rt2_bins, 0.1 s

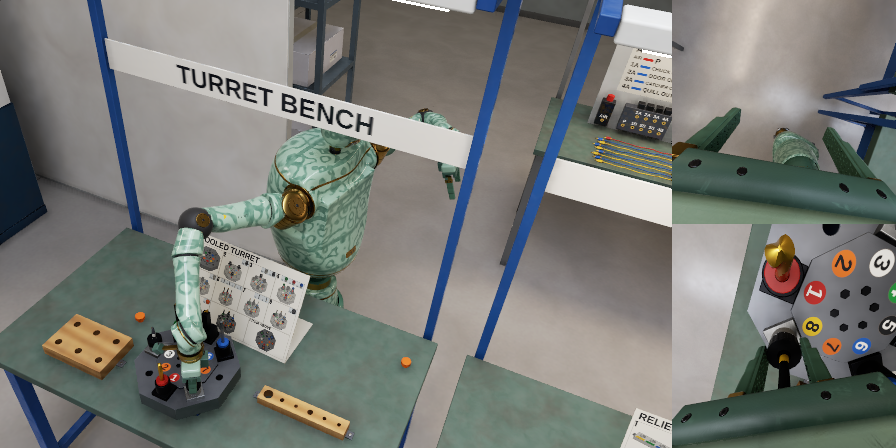R 116 -725 146, -3 -2 -100, -73 68 1, 42. L 338 367 330, 31 11 -94, 30 -95 -1, 110. Base. Camera 930 -1331 1511, -42 66 -63, 81 59 7

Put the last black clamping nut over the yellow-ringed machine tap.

0 128 128 128 127 128 86 182 128 128 128 128 128 128 0 128 128 128
